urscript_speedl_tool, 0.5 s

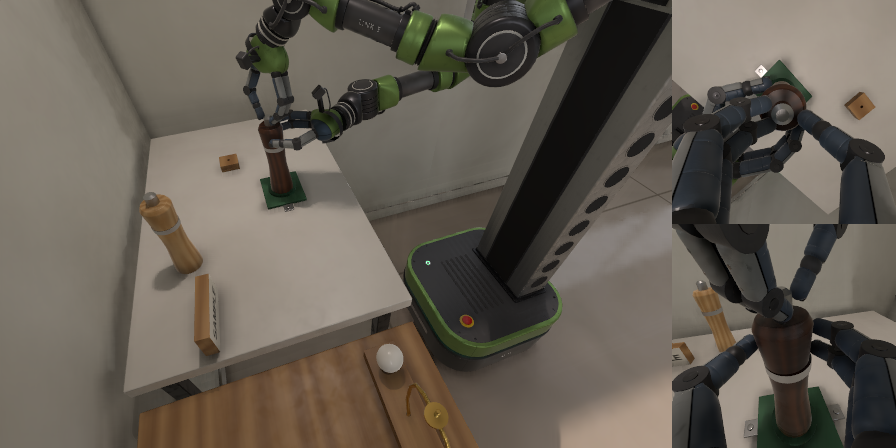R -151 399 655, -98 9 -20, -20 0 98, 49, tips 0 -33 145, 12 33 147, -12 32 147. L -157 352 658, -12 97 -21, -86 0 51, 22, tips 0 22 145, 12 -20 146, -12 -15 146. Base. Camera 564, -2 73 68, 100 3 0

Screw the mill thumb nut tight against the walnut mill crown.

speedl(in_tool([-0.001, 0.005, 0.003, 0.96, 0.01, -0.09]), a=5) # right
rq_move(194) # right
set_thumb([0.000, 0.031, -0.009]) # right
set_index([0.000, -0.027, -0.008]) # right
set_middle([0.000, -0.027, -0.008]) # right
speedl(in_tool([-0.001, -0.006, 0.001, -0.43, 0.00, 1.81]), a=5) # left
rq_move(255) # left
set_thumb([0.000, -0.038, -0.015]) # left
set_index([0.000, 0.030, -0.011]) # left
set_middle([0.000, 0.029, -0.011]) # left
set_base([0.000, 0.000, 0.000])
